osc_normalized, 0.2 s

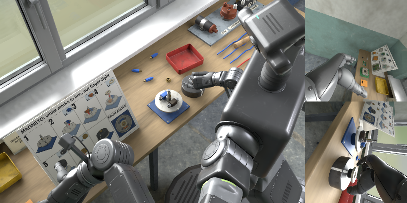R 306 -312 64, 56 -52 -64, 68 73 0, 52, tips 15 1 124, 14 93 125, 6 43 73, -10 40 63, -22 40 57. L 375 479 462, 76 -1 -65, 11 -98 14, 96, tips 15 12 123, 21 -106 124, 4 -106 125, -13 -107 122, -28 -104 102. Base. Camera -7 601 1237, 30 -50 -81, -87 -49 -2

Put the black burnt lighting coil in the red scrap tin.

[-0.001, 0.000, 0.016, 0.000, 0.000, 0.000, -0.09, 0.000, 0.000, 0.000, 0.000, 0.000, 0.000, 0.000, 0.002, 0.007, 0.000, -0.001, 0.007, 0.000, 0.000, 0.000, 0.000, 0.000, 0.000, 0.000, 0.000, 0.000, -1.00, 0.000, 0.000, 0.000, 0.000, 0.000, 0.000, 0.000, 0.000, 0.000, 0.000, 0.000, 0.000, 0.000, 0.000, 0.000, 0.000, 0.000, 0.000]
